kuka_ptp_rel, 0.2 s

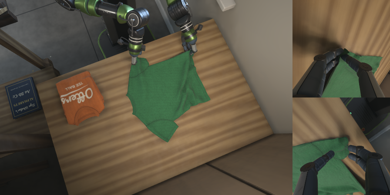R joints -39 -10 114 -39 -93 -107, 379 -70 70, 0 0 -100, -77 64 0, 34, tips 0 -26 146, 12 25 146, -12 25 146. L joints -11 -22 109 -36 -30 -141, 467 204 34, 39 8 -92, 91 12 40, 0, tips 0 6 146, 12 -3 148, -12 -4 147. Torso joints 684. Base. Camera 754 -197 973, -18 8 -98, 44 90 0

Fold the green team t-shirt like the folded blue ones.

R: PTP_REL {A1 -1.19, A2 -1.47, A3 0.92, A4 0.44, A5 1.73, A6 -1.47}
R: GRIP(34.4)
